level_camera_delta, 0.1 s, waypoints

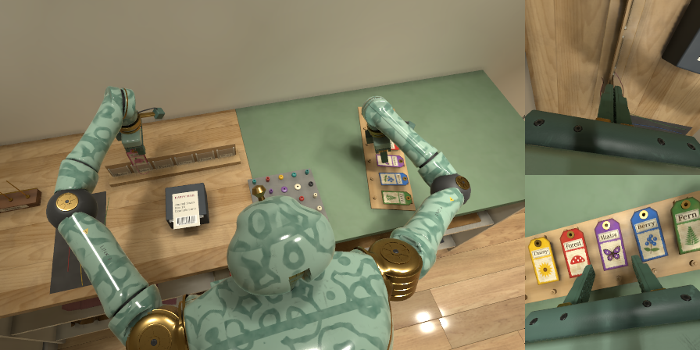R 430 894 624, 40 91 -3, -6 -1 -100, 59. L -352 824 567, -4 100 2, 23 2 -97, 1. Base. Camera 964, 2 86 51, 100 -2 0

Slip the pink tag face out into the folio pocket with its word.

R500500500500501500500 L499501501500500501499 B500500500
